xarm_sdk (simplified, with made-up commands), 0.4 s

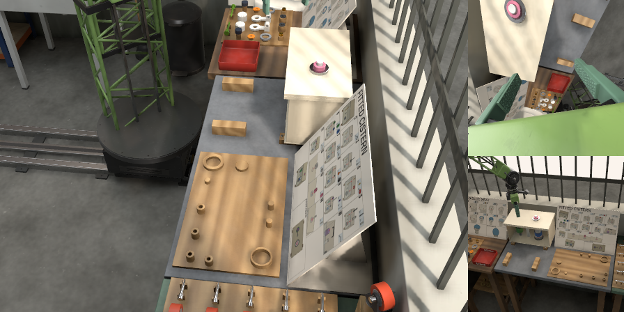R 776 126 1151, 0 0 -100, -22 -98 0, 104. Base. Camera 1702 -682 1819, -58 39 -71, 58 82 -2
arm.set_servo_cartesian([775.6, 125.8, 1151.0, 179.9, 0.1, -12.8])
arm.set_gripper_position(850)
base.move(0.0, 0.0, 0.0)

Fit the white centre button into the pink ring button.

finish()
